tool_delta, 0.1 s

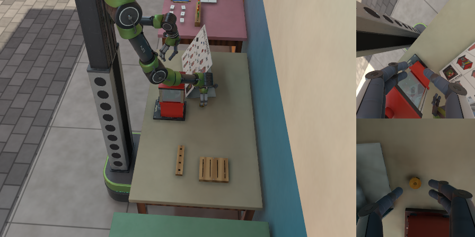R 147 1483 1514, 0 100 0, 10 1 -100, 52, tips 0 -35 146, 12 34 147, -12 34 147. L -66 1270 1649, -31 92 -23, 77 39 51, 32, tips 0 25 145, 12 -24 146, -12 -24 147. Base. Camera 1538, 0 74 68, 100 0 0

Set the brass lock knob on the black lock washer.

R500499503500500500499t500501500i500500500m500500500 L500500500500500500499t500500500i500500501m500500500 B500500500
